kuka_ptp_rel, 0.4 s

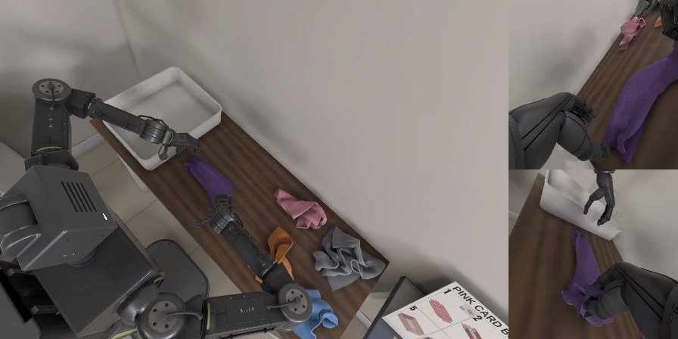R joints 73 45 -96 131 42 -57 48, 392 -39 879, 0 0 -100, 67 75 -1, 3, tips 13 31 104, 17 45 105, 3 48 105, -11 42 103, -23 42 92. L joints 86 70 -103 129 49 -50 51, 452 207 907, 0 0 -100, -92 39 0, 46, tips 12 -10 105, 18 -69 105, 3 -69 105, -10 -69 102, -23 -70 92. Torso joints 709. Base. Camera 180 -265 1828, 40 24 -89, 69 -71 13

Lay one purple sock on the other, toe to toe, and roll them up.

R: PTP_REL {A1 2.59, A2 -4.53, A3 -0.64, A4 -6.51, A5 6.24, A6 4.19, A7 -7.51}
R: GRIP(0.0)
L: PTP_REL {A1 2.37, A2 0.89, A3 -2.39, A4 -4.75, A5 13.99, A6 7.71, A7 -23.13}
L: GRIP(42.7)
L: SET_thumb({thumb_x 0.5, thumb_y -3.3, thumb_z 0.0})
L: SET_index({index_x 0.0, index_y 1.6, index_z 0.0})
L: SET_middle({middle_x 0.0, middle_y 1.0, middle_z 0.0})
L: SET_ring({ring_x 0.0, ring_y 1.2, ring_z 0.0})
L: SET_little({little_x 0.0, little_y 1.1, little_z 0.0})
SET_torso({t1 1.7})
